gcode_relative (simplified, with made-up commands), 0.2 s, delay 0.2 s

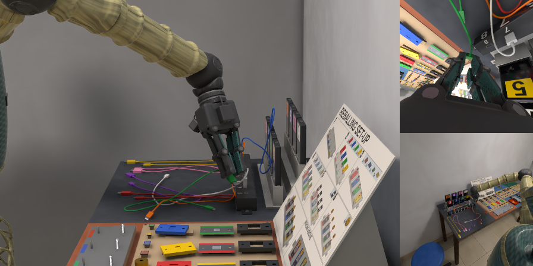R 685 -541 104, 13 -48 -87, 96 27 0, 15. Base. Camera 284 -1889 521, 23 94 -23, 97 -24 -3

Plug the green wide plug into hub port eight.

G91 G1 X4.0 Y-0.4 Z3.9 A3.6 B0.4 C-7.1 S0.0
